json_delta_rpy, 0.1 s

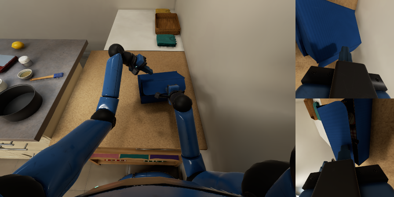R 575 -146 171, 82 7 -57, -57 -5 -82, 0. L 665 -46 230, 11 -73 -68, -1 -68 73, 0. Base. Head -3 54. Camera 102 -3 752, 58 -3 -81, -5 -100 0

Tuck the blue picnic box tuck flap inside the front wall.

{"left": {"position": {"x": 1.5, "y": -6.6, "z": -4.7}, "rotation": {"roll": 1.6, "pitch": 1.6, "yaw": 0.4}}}
